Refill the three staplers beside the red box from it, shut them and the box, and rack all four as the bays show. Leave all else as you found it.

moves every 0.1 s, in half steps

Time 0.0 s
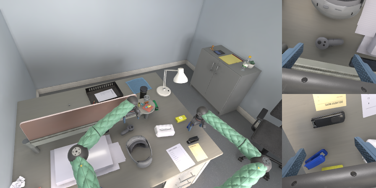C542 R639802479500600500409500459110e721765384 L501782478500600500409500459110e425744378

R499496497 L499496497
R499494497 L499496497
R499488497e494490510 L499490497e513500510
R499482497e495480509 L499482497e514494511
R498474496e495472509 L500474496e513484510
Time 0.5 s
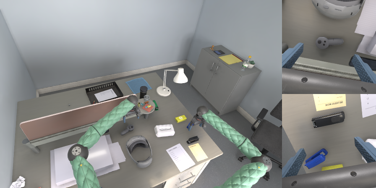C542 R639800479500600499409500459110e721764384 L501780479500600500409500459110e425742378

R499466497e494468510 L500470496e513478510
R499462497e494460510 L498460496e514470508
R499454497e494460510 L498456496e514470508
R499444497e493458512 L499448497e515468509
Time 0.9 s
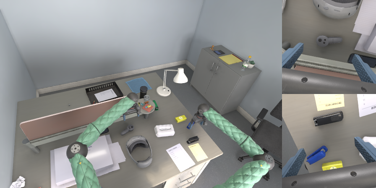C542 R639794479500600500409500459110e721757383 L501774478500600500409500459110e425735378

R499450497e493456512 L499450497e514466511
R498454499e494454510 L499456497e513466510
R499456497e494452510 L499456497e513464510
R499452497e494452510 L499452497e515462509
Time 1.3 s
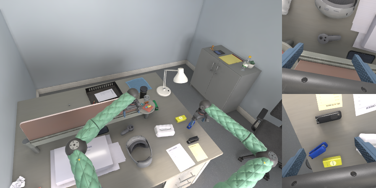C542 R639783479500600500409500459110e720747384 L501764478500600500409500459110e425725378

R498456496e494458510 L499456497e515468509
R498458496e494460510 L499460497e514472511
R499460497e494458510 L499460497e513470510
R499452497e494452510 L499454497e513462510
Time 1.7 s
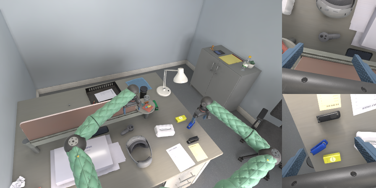C542 R639774479500600500409500459110e720739384 L501754479500600500409500459110e425717378

R499450497e494450510 L499452495e513462510
R499452497e494450510 L499450495e513462510
R499452497e494450510 L499450497e514462511
R499450497e494452510 L499452497e516462512
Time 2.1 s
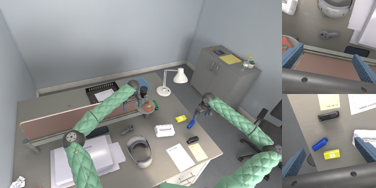C542 R639765479500600500409500459110e721728384 L501745478500600500409500459110e425706378

R499450497e493452512 L499452497e514462511
R498452496e494450510 L499452497e514462511
R498452496e494450510 L498452496e514462511
R499450497e493450512 L498452496e514462511
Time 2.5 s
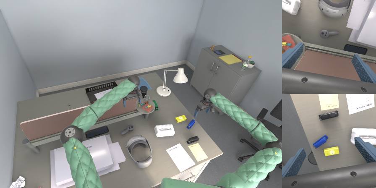C542 R639754479500600500409500459110e721719384 L501734478500600500409500459110e425697378

R499450497e493450512 L499452497e514462511
R498452496e493450512 L500452496e516462512
R498452496e493450512 L500452496e514462511
R499450497e493450512 L498450496e517462510
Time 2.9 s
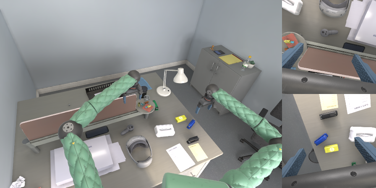C542 R639745479500600500409500459110e721709384 L501725478500600500409500459110e425687378

R499456497e493458512 L498458496e516470512
R499454497e493458512 L499458497e516470512
R498454496e493452512 L499452497e516462512
R498450496e493450512 L499450497e517460510
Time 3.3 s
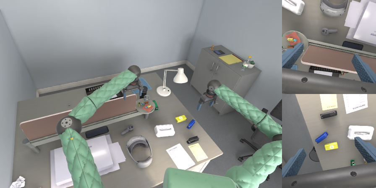C542 R639736479500600500409500459110e721700384 L501716479500600500409500459110e425677378

R500456496e494454510 L499456495e516466512
R500452496e493452512 L498452496e516464512
R499450497e493450512 L499452497e516462512
R498450496e492450514 L499452497e516464512
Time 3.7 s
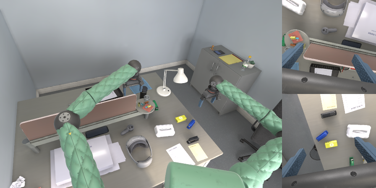C542 R639725479500600500409500459110e721690383 L501705479500600500409500459110e425668378

R498454496e493450512 L500454496e516464512
R498462496e493452512 L499462495e514466511
R499466497e493456512 L498468496e514472511
R499474497e493468512 L498476496e516484512
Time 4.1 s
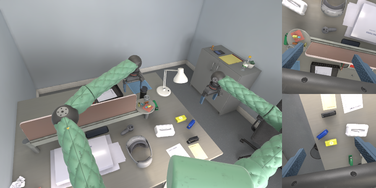C542 R639718479500600500409500459110e721681383 L501698478500600500409500459110e424659378

R499482497e493480512 L499484497e519496514
R499488497 L499488497e517500510
hold
hold
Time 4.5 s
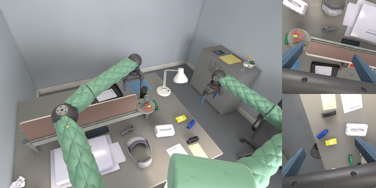C542 R639715479500600500409500459110e721679383 L501696479500600500409500459110e424657378

hold
R485482498502496501500 L490490497499494502500
R468466502505492503500 L480484497500486504500
R445440509506484506500 L462474500499472506500
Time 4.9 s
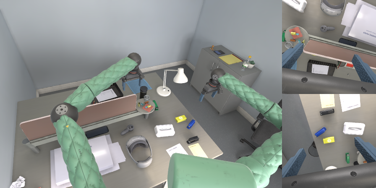C542 R635711480498600502411499455110e720678385 L498694479498600499412498452110e424656377

R426422514506478509500 L446466500498460508500
R412410514510474511500 L436456501497452510500
R409406515512472512500 L433454502497450512500e520468503
R412406514510472511500 L436454501497450512500e526458504
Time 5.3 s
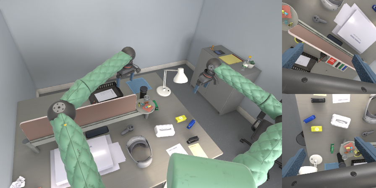C542 R616692484490599507422497438110e713670394 L485686480491599495435490424110e423650375

R411406516510472511500e448448555 L437452499497450512500e529446502
R411406516510474511500e443446555 L437452499494448513500e537444501
R412406514510474511500e443452552 L436454501495450511500e542446504
R412408514510472511500e440454553 L438456502497452512500e541460509
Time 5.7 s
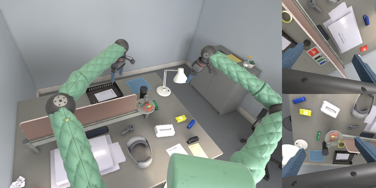C542 R597673488480597511437496423110e703659404 L471676481486598486470483406110e426636372

R420414512510476511500e443460547 L444460499497458512500e540472511
R438434509509482508500e454470537 L460470497498468508500e539478512
R460460504506488506500e466482526 L476480497500480504500e536488515
R482478499 L489488495
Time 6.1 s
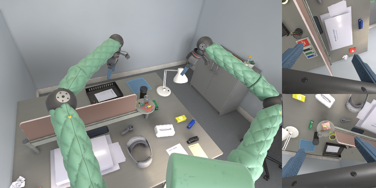C542 R586661491474596513446497416110e695653410 L464671482484597482490480402110e430628370

hold
R500496496 L500498496500500500500
hold
hold
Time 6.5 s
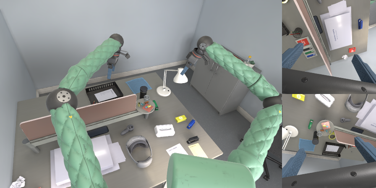C542 R586661491473595513447497415110e694652410 L464671481484597482492480402110e430628370

L496498495
R497494493 L495496492
R496492491 L495494492
hold
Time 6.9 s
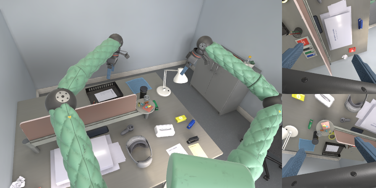C542 R585660490473595513447497415110e694652410 L463671481484597482491480402110e430628370

L499496495
L499498495
hold
hold
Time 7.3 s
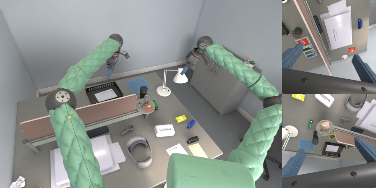C542 R585660490473595513447497416110e694652410 L463671481484597482491480402110e430628370

B500496503
B501489509
B501481516
B501473523
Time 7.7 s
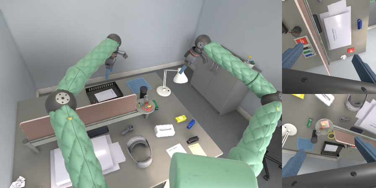C542 R582660493473595512450497414110e695652416 L460671480485597481495480402110e431628369

B502467527
B503461532
B503458535
B503458535
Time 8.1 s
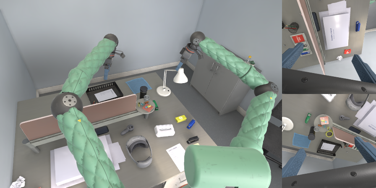C542 R577661504472595509458497409110e695652436 L457671479486597480504480402110e437628365

B503458534
B503460533
B502466529
B502471524
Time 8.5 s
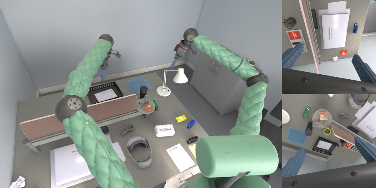C542 R568661513471595507467497406110e693652457 L451671476488597478514480403110e443628360

B501478517
B501486511
hold
hold
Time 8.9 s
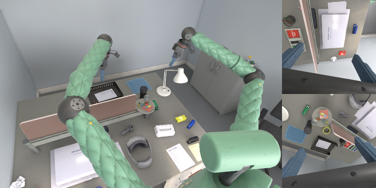C542 R566660515471595506469497405110e691652465 L451671476489597478516480403110e445628359

hold
hold
hold
hold
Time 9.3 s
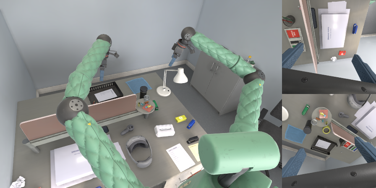C542 R566660515471595506470497405110e692652465 L450671475489597478516480403110e446628359

hold
hold
hold
R499498495500500500460 L496498491500500500488
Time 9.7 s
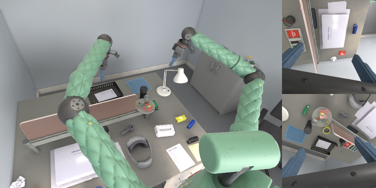C542 R566660515471595506469497405110e692652465 L450671475489597478516480403110e446628359

R499512502501502498460 L493508484500502500500
R499530509499506497460 L485522475502506501500
R497560520498512496460 L470542456503512499500
R497586531497516493500 L456558438503518499500
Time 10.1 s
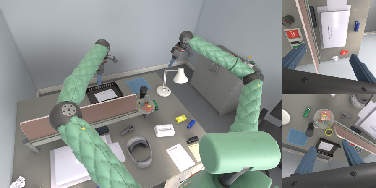C542 R566671519473596507464496407051e691654466 L446678469487597480510481402098e440630354

R496604537495518492500e479522515 L447570426503520499500e440534445
R494608536496518491500e476518516 L445574422503522499500e442534441
R497608536498520492500e472522518 L446574423503522499500e444540442
R500610538498520492500e469524521 L447574421503522499500e446544442
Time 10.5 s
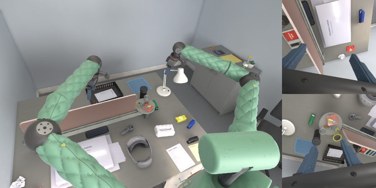C542 R565695528481598507450496413051e690659468 L434695453485598484494483402098e425635337

R499608539497520493500e463522522 L450574425503520499500e451546442
R498612541495520492500e457524525 L448574424503520499500e455548440
R496606537498518492500e452524525 L449572427503522499500e459546440
R498610538498518492500e448524527 L446576423503522499500e461546437
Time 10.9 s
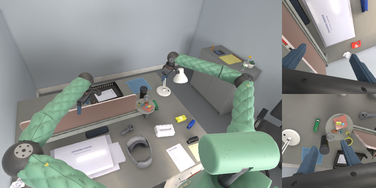C542 R565717536487599506440497420051e684664471 L424709439483598489480485403098e413643319

R496606537497520493500e444524527 L446574423503520499500e464550440
R497606536495520492500e441528527 L447572426503520499500e468546436
R497606536495518492500e433532529 L447574426504522500500
R498606538494518494500e435534526 L447574426504522500500
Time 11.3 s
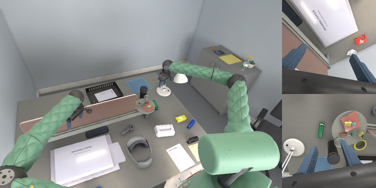C542 R564741545493600504429498430051e676670475 L412726423481598494464488408098e406652301

R496608537494520494500e428536526 L448574424503520499500
R497606536494520494500e423540526 L450574425503520499500
R496606537494520494500e420546524 L448574424503522499500
R496604537496518495500e418552523 L447572426503522499500
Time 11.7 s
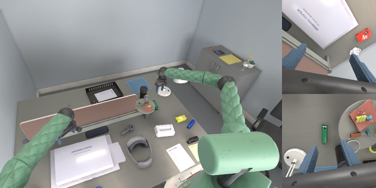C542 R563769555499600498418498443051e664677480 L399745405481598500447490416098e401661283

R496606537496518495500e412556521 L448574424503520499500
R497608536494520494500e405564517 L450574425504520498500
R495606535494520494500e400572514 L450574425502522497500
R494604536493518496500e394578508 L448572424501522498500
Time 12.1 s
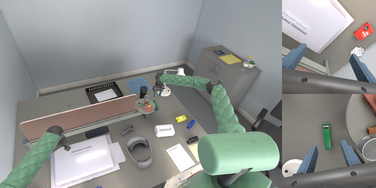C542 R562793563502600493410499456051e648689483 L388762389483598505434492425098e400670266

R497602536493518496500e389582502 L450576425501520498500
R497594531496518495500 L449572427504520498500
R498570522498512496500 L449576422504522498500
R499542513499506497500 L451574423504522498500
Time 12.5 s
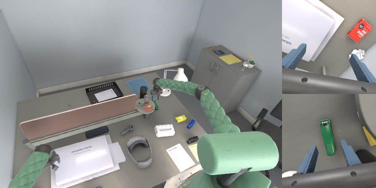C542 R562812570504599488406500466051e632703483 L376779373486599509423495437098e401678251

R501514505500504500500 L451570426503520499500e504528474
L450574425503520499500e504526479
L452570429503520499500e504526482
L452576424501522498500
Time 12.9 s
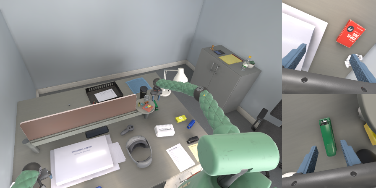C542 R561813570504599488406500467051e629706483 L365796357489599513414497449098e403684241

L449574427501522498500
L450574425502522497500
L454570430504520498500
L460564436503518499500e498524511
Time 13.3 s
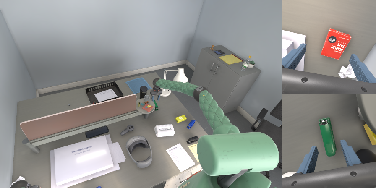C542 R561813570504599488406500467051e629706483 L354813342494599516407500464098e404690235

L468548448502514501500
L483524471502508501500
L495510485500504500500
L499498497
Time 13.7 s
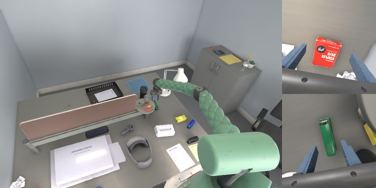C542 R561813570504599488406500467051e629706483 L350819336495598517405501469098e405692234

hold
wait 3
L504494500
L508494502
L507494504
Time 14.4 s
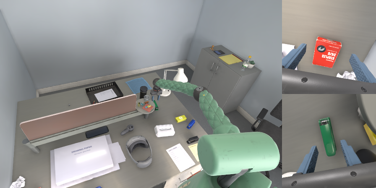C542 R561813570504599488406500467051e629706483 L350818336495598517405500469098e405692234

hold
hold
hold
R499506509508500502500 L500500507500500500490
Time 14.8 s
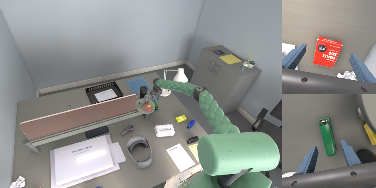C542 R561813570504599488406500467051e629706483 L351818337495598517405500469098e405692235

R496516521516500505500 L497508520
R495528532524500507500 L492518537499502502500
R492538537527500509500 L489528549499504502500
R495540527519500507500 L487532548500504500500
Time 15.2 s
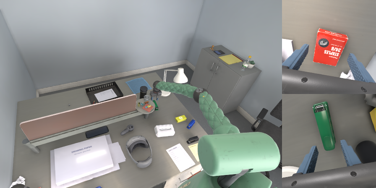C542 R559821578499600506406501467051e629709482 L348824345495598517404500471088e403695244

R499534513510500503500 L492534537e490528571
R501522503 L496530521e492522559
R504510498502500501466 L500526507
R504500498 L501516498
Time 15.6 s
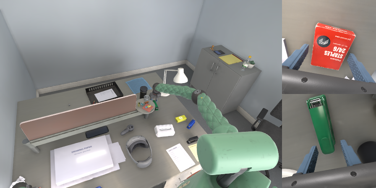C542 R559826579498600508406500467051e627712482 L347831349496599517404501471088e401699252

L503510499
hold
hold
hold
L503496499500502500477
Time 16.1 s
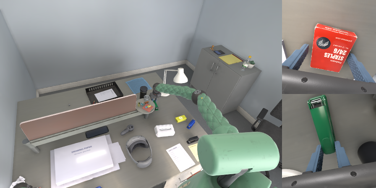C542 R559826579498600508406500467027e627713481 L347832350495598517404500471088e401700253

hold
hold
hold
hold
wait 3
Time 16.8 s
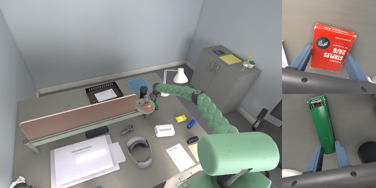C542 R559826579498600508406500467027e627713481 L347832350496598517404501472070e401700253

R504490498 L503486499
R504478498 L503474499
R504454498e486484503 L504452500
R500428496500498500500e497468505 L509432501499498502500
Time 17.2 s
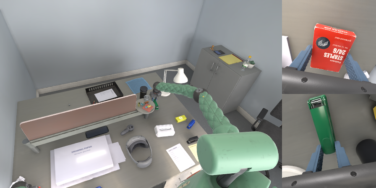C542 R559822579498600508406501467027e630709482 L347828350496598517404501472070e401698251

R499406490500494500500e508456507 L521416504499494502500
R499396483500492500500e515450507 L540410508497488498500
R496390476499490502500e520454505 L562420517495482497500
R492386474499486502500e518450504 L582432527493476496500
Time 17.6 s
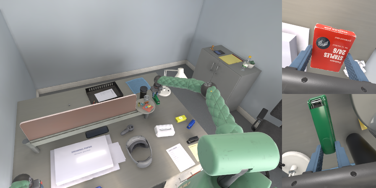C542 R558797575497600509408500461027e640695484 L357809353494599514408500462070e402690244

R493386470498484499500 L601448531491472495500e495478520
R489392465498482499500 L608464530492470493500e493484531
R484416448498474499500 L610472531492468493500e492490537
R479438431500466500500 L613474534492468493500e491494541
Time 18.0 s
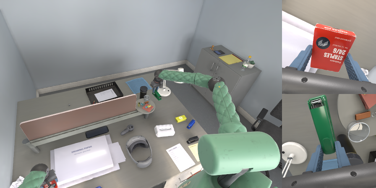C542 R555778567496600508415501448027e649682483 L377802359496600508417501444070e402685245

R472468408500456500500 L614472532492468493500e490494548
R467484393497446501500 L615470535492466493500e490492550
R465496388498442499500 L614474532492468493500e489498557
R463498384498442499500 L617472534494468491500e489498561
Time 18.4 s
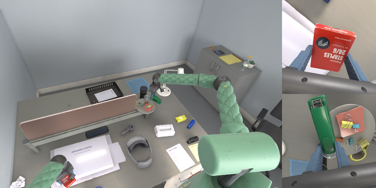C542 R547774543493600506444501417027e657679482 L405796367500600501436500423070e401683252

R464502382498442499500e486500503 L615472535494466491500e492496563
R464504382497442501500e492512502 L613474534495466490500e492496563
R464502387497442501500e486516503 L612472531495468490500e493500561
R464500387500444500500e478508505 L613470534497468489500e496496565
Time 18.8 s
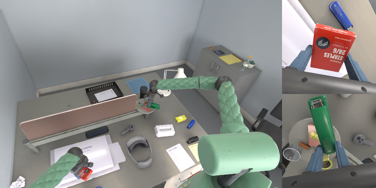C542 R539775518492600502485500401027e659679481 L430790375507600498457501410070e399682262

R464506382500442500500e468504506 L617474534497468489500
R466508383498442499500 L615472535496468491500e497502571
R465510388498444499500e460512508 L608474530496468491500e498502569
R463510388500444500500e454518510 L598474531498470492500e502502567
